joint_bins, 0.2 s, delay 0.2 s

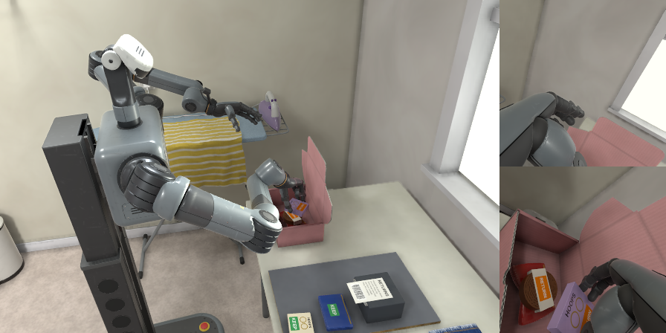R joints 56 26 -81 95 20 -62 46, 558 79 145, 20 -22 -95, 73 68 0, 63, tips 17 8 123, 27 89 125, 6 86 125, -14 43 56. L joints 77 141 -96 143 -101 2 -92, 438 271 413, 50 -69 -52, -82 -58 -2, 96, tips 17 13 122, 29 -106 123, 6 -107 125, -18 -107 121. Torso joints 716. Base. Camera 159 -996 1034, 18 83 -53, 97 -24 -5

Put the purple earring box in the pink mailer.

124 112 120 100 120 139 135 128 127 128 129 128 128 128 128 128 128 128 128 128 136 128 122 128 123 132 131 255 128 128 128 128 128 128 128 128 128 128 128 128 128 128 128 128
